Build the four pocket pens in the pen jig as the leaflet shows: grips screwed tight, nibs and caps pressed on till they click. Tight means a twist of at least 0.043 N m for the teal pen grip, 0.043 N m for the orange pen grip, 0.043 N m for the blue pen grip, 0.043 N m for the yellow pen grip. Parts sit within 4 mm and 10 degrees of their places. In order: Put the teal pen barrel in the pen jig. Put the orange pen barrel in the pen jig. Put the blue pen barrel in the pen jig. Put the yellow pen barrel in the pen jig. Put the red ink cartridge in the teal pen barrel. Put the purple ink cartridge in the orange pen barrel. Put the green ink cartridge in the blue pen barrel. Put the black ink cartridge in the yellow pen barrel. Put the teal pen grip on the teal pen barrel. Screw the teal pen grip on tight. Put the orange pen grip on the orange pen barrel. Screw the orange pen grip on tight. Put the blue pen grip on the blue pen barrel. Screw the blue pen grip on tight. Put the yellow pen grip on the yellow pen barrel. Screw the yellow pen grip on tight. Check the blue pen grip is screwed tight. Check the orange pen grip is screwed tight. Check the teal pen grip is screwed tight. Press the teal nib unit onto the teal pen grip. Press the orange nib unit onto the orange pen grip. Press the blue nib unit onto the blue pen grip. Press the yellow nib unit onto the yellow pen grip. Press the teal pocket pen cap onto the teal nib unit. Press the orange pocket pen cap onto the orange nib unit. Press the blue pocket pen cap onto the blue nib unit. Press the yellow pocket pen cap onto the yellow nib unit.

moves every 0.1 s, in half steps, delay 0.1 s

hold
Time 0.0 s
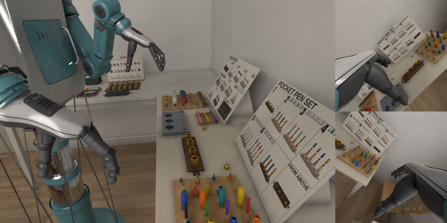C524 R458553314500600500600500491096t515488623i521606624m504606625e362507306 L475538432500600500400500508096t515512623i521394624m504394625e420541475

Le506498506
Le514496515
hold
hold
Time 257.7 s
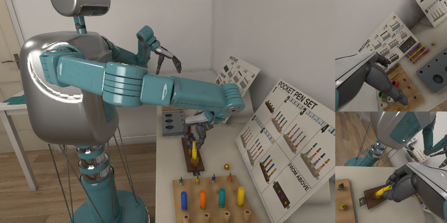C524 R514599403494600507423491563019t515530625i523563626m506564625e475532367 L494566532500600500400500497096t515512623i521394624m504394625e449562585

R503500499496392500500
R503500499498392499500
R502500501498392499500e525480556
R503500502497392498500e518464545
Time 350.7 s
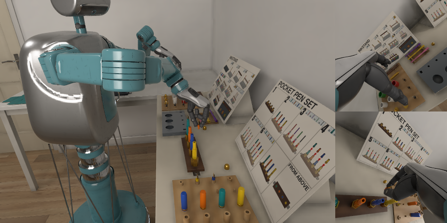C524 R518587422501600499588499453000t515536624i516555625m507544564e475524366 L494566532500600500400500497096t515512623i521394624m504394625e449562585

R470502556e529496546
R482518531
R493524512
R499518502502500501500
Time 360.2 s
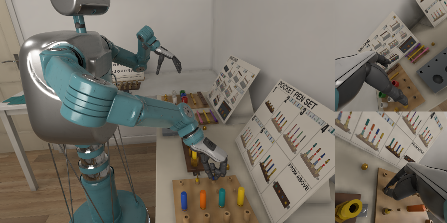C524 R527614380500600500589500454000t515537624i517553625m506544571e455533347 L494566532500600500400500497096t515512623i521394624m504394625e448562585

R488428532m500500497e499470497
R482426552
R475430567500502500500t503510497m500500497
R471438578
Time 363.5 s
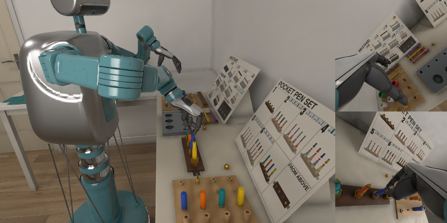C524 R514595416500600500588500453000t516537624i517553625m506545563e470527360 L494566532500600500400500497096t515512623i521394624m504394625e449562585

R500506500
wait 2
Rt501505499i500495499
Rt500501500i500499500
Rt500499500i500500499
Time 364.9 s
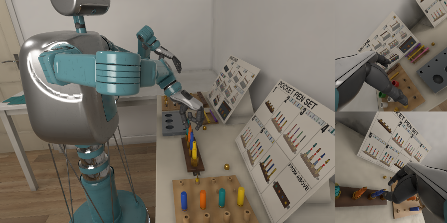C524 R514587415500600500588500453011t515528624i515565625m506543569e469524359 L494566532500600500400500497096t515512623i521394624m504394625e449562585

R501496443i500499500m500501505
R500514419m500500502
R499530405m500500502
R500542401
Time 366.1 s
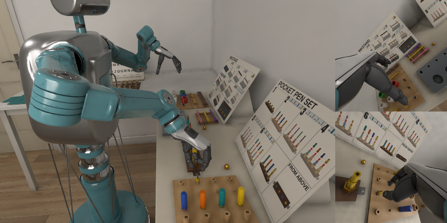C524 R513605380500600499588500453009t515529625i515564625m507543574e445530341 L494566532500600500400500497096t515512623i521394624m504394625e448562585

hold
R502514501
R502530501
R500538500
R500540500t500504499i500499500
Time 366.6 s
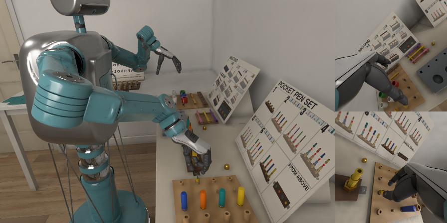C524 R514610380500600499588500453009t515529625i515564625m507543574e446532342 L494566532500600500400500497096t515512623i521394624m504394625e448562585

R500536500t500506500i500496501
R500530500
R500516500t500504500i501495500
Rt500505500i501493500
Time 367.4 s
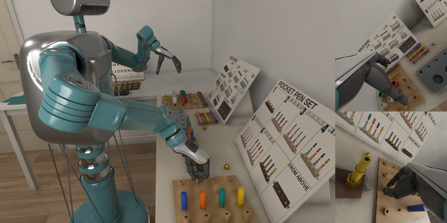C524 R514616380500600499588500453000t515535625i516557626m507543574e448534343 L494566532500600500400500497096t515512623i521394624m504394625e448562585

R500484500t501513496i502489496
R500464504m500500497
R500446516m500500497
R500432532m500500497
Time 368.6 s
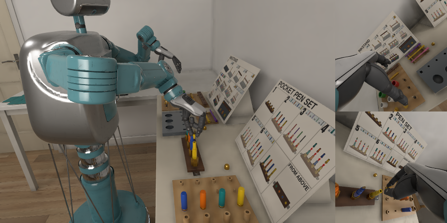C524 R514588402500600499588499453000t515537624i516556626m507544564e459525350 L494566532500600500400500497096t515512623i521394624m504394625e449562585

hold
R500506500
hold
hold
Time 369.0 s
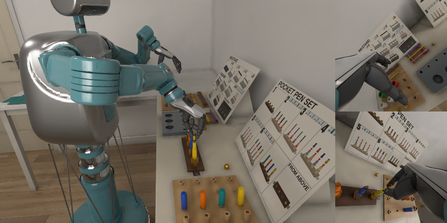C524 R514590403500600499588500453000t515537624i516556626m507545563e460525350 L494566532500600500400500497096t515512623i521394624m504394625e449562585

hold
R500504500
R502508501
hold
R500504500
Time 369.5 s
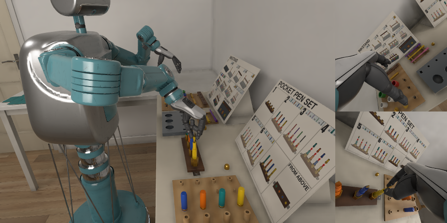C524 R514591403500600500588500453000t515537624i516556626m507545563e460526351 L494566532500600500400500497096t515512623i521394624m504394625e449562585

R500504500
R500504500
R501506498
R501506498
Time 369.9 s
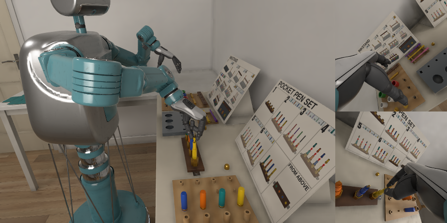C524 R514592403500600500588500453000t515537624i516556626m507545563e460526351 L494566532500600500400500497096t515512623i521394624m504394625e449562585

R500506500
R500506500
R500506500
R498506499
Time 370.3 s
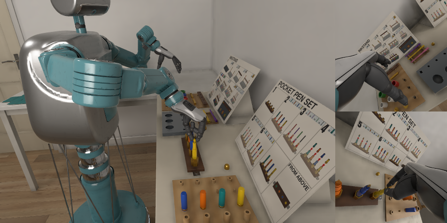C524 R514594403500600499588500453000t515537624i516556626m507545563e460527351 L494566532500600500400500497096t515512623i521394624m504394625e449562585

hold
R500504500
R500506500
R500506500
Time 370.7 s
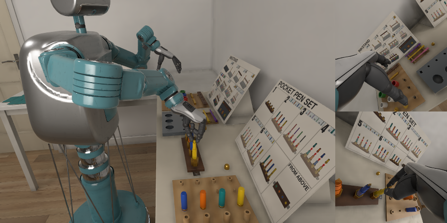C524 R514595402500600499588500453000t515537624i516556626m507545563e460527351 L494566532500600500400500497096t515512623i521394624m504394625e449562585

R500506500
R500506500
R500506500
hold
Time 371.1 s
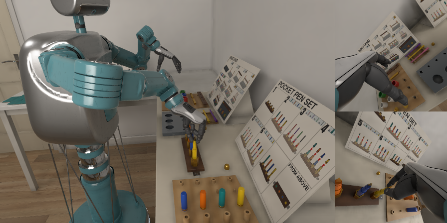C524 R514595403501600499588499453000t515537624i516556626m507545563e461528351 L494566532500600500400500497096t515512623i521394624m504394625e449562585

hold
Rt501505499i501494498
R500502500t500499500i500499500
Ri500501500
Rt500499500i500502500
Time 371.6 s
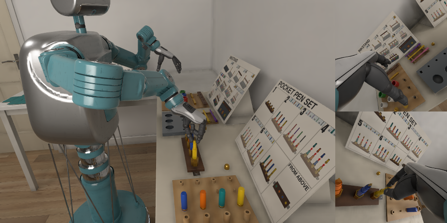C524 R514595403500600500588499453001t515535624i516557626m507545563e461528351 L494566532500600500400500497096t515512623i521394624m504394625e449562585

Rt500499500i500503500
R500500500t500498500i499503500
R500490500t500493500i499507500m500499504
R500476500t500495500i499505500
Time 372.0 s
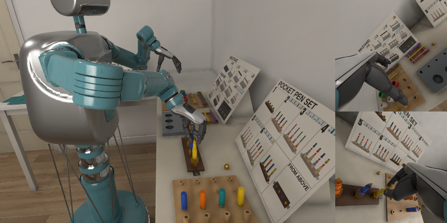C524 R514595403500600499588500453006t515532624i516561626m507544563e460527351 L494566532500600500400500497096t515512623i521394624m504394625e449562585

R500466500t500497500m500499508
R500460500
R500466500
R500476500m500500502
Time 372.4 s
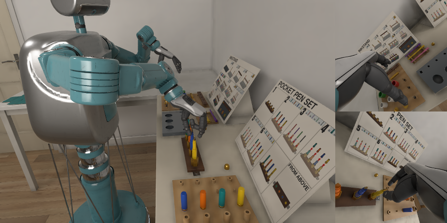C524 R514587403500600500588499453010t515529624i515565626m507543571e459525350 L494566532500600500400500497096t515512623i521394624m504394625e449562585

R500488500m499500502
R500496500m499500502
Rm500500502
Rm500501502
hold
Rt500496501i500506501m500500505
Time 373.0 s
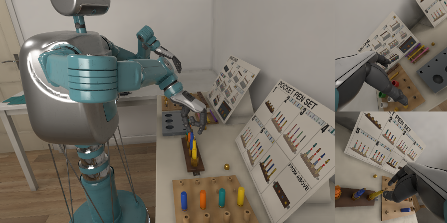C524 R514586402500600500588500453010t515529624i515565626m506544574e459524350 L494566532500600500400500497096t515512623i521394624m504394625e449562585

Rt500483503i500518502m499505523
Rt500469501i505531500m498528543
Rt500467498i506529498m499551543
Rt500475496i506521497m500549525
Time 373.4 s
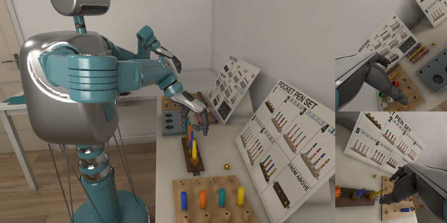C524 R514586403500600500588500453066t515501626i519594627m504569619e459524350 L494566532500600500400500497096t515512623i521394624m504394625e449562585

Ri505512498m502536507
Rm502518500
hold
R501500498t500502501i500497501m501497500
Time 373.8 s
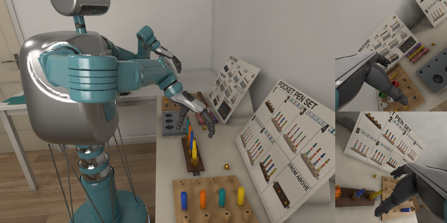C524 R514586403500600500588500453096t515488623i524605625m506605626e459524350 L494566532500600500400500497096t515512623i521394624m504394625e449562585

R504500486t500508502i500491501m500490500
R509502468501500498500t500511501i500489500m500489499
R514504448499500497500t500513501i500490500m500489500
R518504432499500497500i500491499m500488500
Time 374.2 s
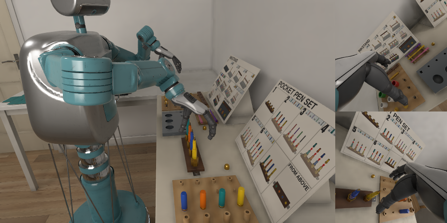C524 R516586396501600499588499453079t514499626i524592626m506593625e455525347 L494566532500600500400500497096t515512623i521394624m504394625e449562585

R524506419499500497500i500489500m500488500e453500473
R526508411498500496500t500503498i500489500m500488500
R527510409499500495500t500507499i500488500m500488500
R527514409499500495500t500509500i500488500m500488500
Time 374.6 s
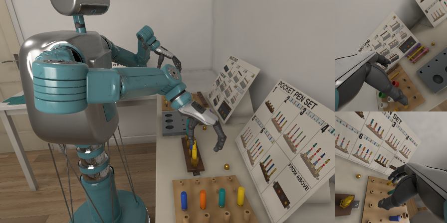C524 R521588377503600498588496453056t515507625i524579626m506578625e444526341 L494566532500600500400500497096t515512623i521394624m504394625e448562585

R526518411498500496500t500511500i500488500m500489500
R523524416498500496500t500511500i500494500m500495500
R519534435498500496500t500511500i500495500m500496500
R512540456498500496500t500511500i500498500
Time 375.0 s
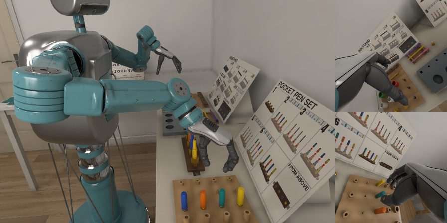C524 R526593360506600497588493453033t515520625i524568626m506568625e439528339 L494566532500600500400500497096t515512623i521394624m504394625e448562585

R506538478t501502499i500496499m500496499
R501530494t500501500i500499500m500499500
R500516500t500502500
Rt500507499i500498499m500499499
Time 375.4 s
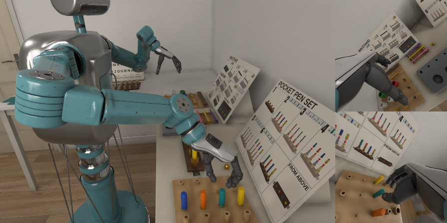C524 R527599357507600496588492454026t515524624i524566626m506566625e439530339 L494566532500600500400500497096t515512623i521394624m504394625e448562585

Rt500501500i500501500m500501500
Rt500501500
R500502500
R500512500
R500524500
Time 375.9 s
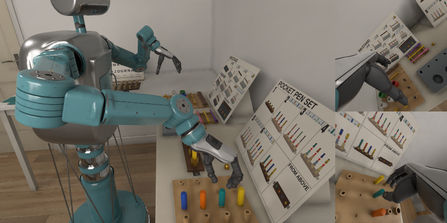C524 R527600357507600496588492454024t515527624i524566625m506566625e440530339 L494566532500600500400500497096t515512623i521394624m504394625e448562585

R500530500
R500532500t500502500i500497500m500497500
R500530500t500505500i500495500m500495500
R500522500i500495500m500495500
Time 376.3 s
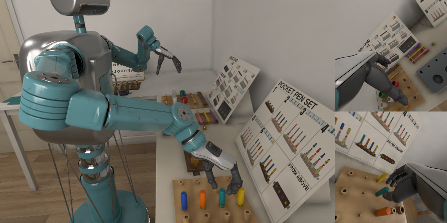C524 R527606357507600496588492454021t515529624i524565626m506565625e442532340 L494566532500600500400500497096t515512623i521394624m504394625e448562585

R500512500t500504500i500494500m500495500
Rt500504500i500494500m500495500
Rt500504500i500494500m500495500
Rt500501500i500499500m500499500
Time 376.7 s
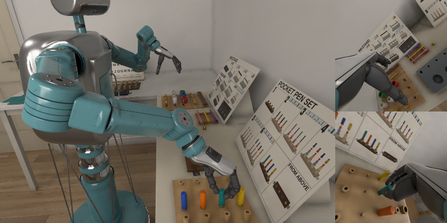C524 R527609357507600496588492454011t515533625i524559626m506559626e442532340 L494566532500600500400500497096t515512623i521394624m504394625e448562585

Rt500505498i499498498m500498498
Rt501510497i499496498m500497498
Rt501512496i499495498m500495498
R500498500
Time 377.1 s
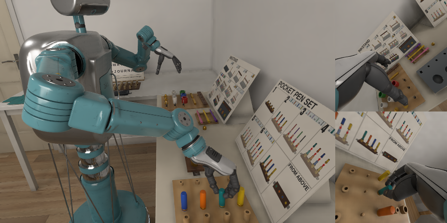C524 R527609357507600496588492454010t515534624i524558625m507559625e442532340 L494566532500600500400500497096t515512623i521394624m504394625e448562585

R500482500i499494499m499494498
R501462503i499494498
R499444509
R495434520t500508498i499495498m500495498e493476496
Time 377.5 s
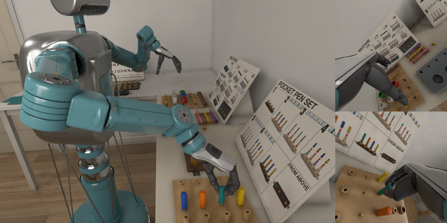C524 R527603357507600496588492453008t515534624i524557625m506558625e440530339 L494566532500600500400500497096t515512623i521394624m504394625e448562585

R491434548t500507498i499497499m500496498e500480500
R488436574e515486506
R483446590t501509498i499496499e528484511
R483452598t501510497m500495498e542484519
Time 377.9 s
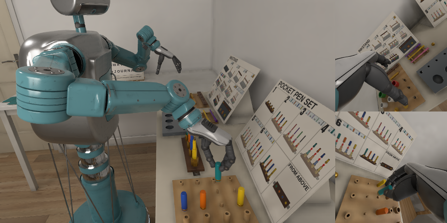C524 R525589369507600496588492453009t515534624i524557625m506558625e443526340 L494566532500600500400500497096t515512623i521394624m504394625e448562585

R482458603t501511497e551482524
R482462603i499495498e561480535
R481466605e566476542
R483468606
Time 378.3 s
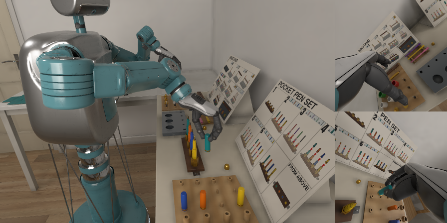C524 R521580392507600496588492453009t515534624i524557625m506559625e455522347 L494566532500600500400500497096t515512623i521394624m504394625e449562585

R482472607
R480476606
R480478606
R481480609
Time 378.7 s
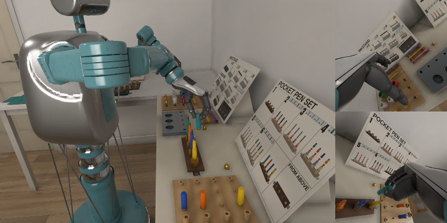C524 R517574415507600496588492453009t515534624i524557625m506559625e471518361 L494566532500600500400500497096t515512623i521394624m504394625e448562585

R481486609
R481492605e551474596
R484502588e536466590
R487510566
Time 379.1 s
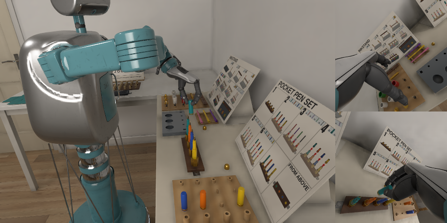C524 R513571438507600496588492454009t515534624i524557625m506559625e482513382 L494566532500600500400500497096t515512623i521394624m504394625e449562585

R492520537
R497526512
R501516503
hold
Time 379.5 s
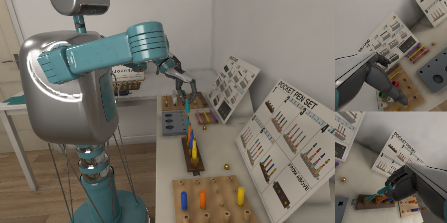C524 R512576445507600496588492453009t515534624i524557625m506559625e484514387 L494566532500600500400500497096t515512623i521394624m504394625e448562585

R500500500
hold
R500502500
R500504500497500501500
R499508502496500502500
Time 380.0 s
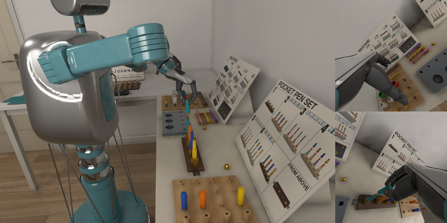C524 R512576445507600496588492454009t515534624i524557625m506559625e484514388 L494566532500600500400500497096t515512623i521394624m504394625e448562585

R499510502
R500510500
R500508500
R500508500
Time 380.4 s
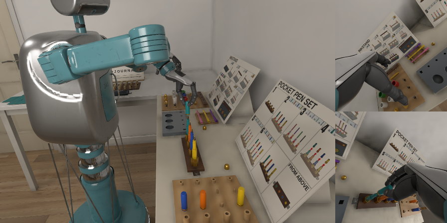C524 R512578445506600495588493454009t515534624i524557625m506559625e485515388 L494566532500600500400500497096t515512623i521394624m504394625e448562585

R500510500
R500510500
R500510500
R500510500
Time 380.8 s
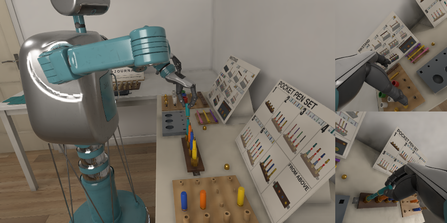C524 R512580445506600495588492454009t515534624i524557625m506559625e485517389 L494566532500600500400500497096t515512623i521394624m504394625e448562585

R500510500
R500508500500502500500t502511496m500494497
R500506500500516500500e504492521
R502506501500530500500e506482534
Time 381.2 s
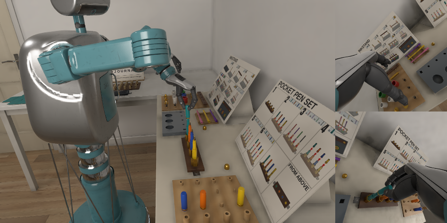C524 R512582445506600495587493452008t515534624i524557625m507558625e486517390 L494566532500600500400500497096t515512623i521394624m504394625e448562585

R502504501500536500500e506480542
R500504500500536500500e504478541
R500504500500536500500e503482543
R502504501500538500500e502486536
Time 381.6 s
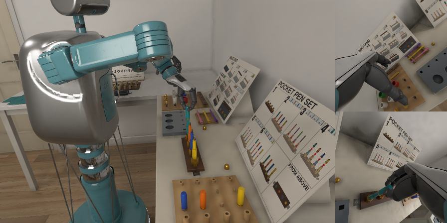C524 R512583445504600494572493431008t516534624i524557625m507558625e487512399 L494566532500600500400500497096t515512623i521394624m504394625e448562585

R502504501500538500500
R500506500499536502500
R500504500499536502500e502500529
R500504500498536499500e500492532
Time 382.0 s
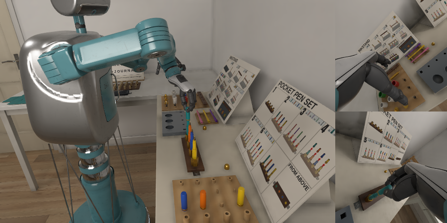C524 R512584445501600493549493413008t516534624i524557625m507558625e487513405 L494566532500600500400500497096t515512623i521394624m504394625e449562585

R502504501498536499500
R502506501500536500500e501506522
R501506498502536501500e500500523
R500506500500534500500e499496522
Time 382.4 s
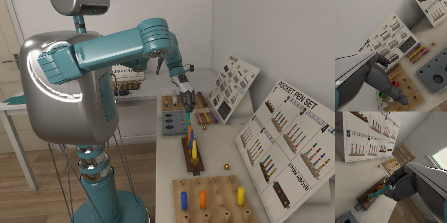C524 R512585445500600492524492403008t516534624i524557625m507558625e487513411 L494566532500600500400500497096t515512623i521394624m504394625e449562585

R500506500500522500500
R500508500
R501508498
R500508500
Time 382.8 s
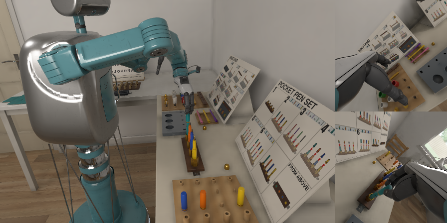C524 R512587445498600492511493401008t516534624i524557625m507558625e488513413 L494566532500600500400500497096t515512623i521394624m504394625e449562585

R500510500
R500510500
R500510500
R502508501
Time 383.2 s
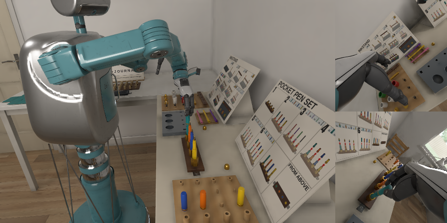C524 R512589445498600492511493401008t516534624i524557625m507558625e488515413 L494566532500600500400500497096t515512623i521394624m504394625e449562585

R502508501
R500508500
hold
hold
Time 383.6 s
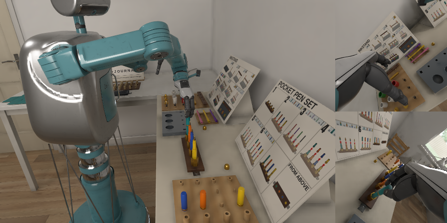C524 R512590445498600492511493401008t516534624i524557625m507558625e488515413 L494566532500600500400500497096t515512623i521394624m504394625e449562585

hold
R500502500t502516495i498492497m499492496
Rt502521492i497490496m499490495
R500506500
R500508500m499490495
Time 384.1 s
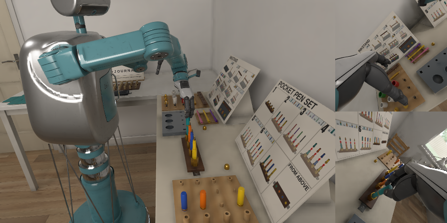C524 R512591445498600492511493401007t516535624i524557625m506558625e488516413 L494566532500600500400500497096t515512623i521394624m504394625e449562585

R500512500
R500514500500500500500
hold
R498512499
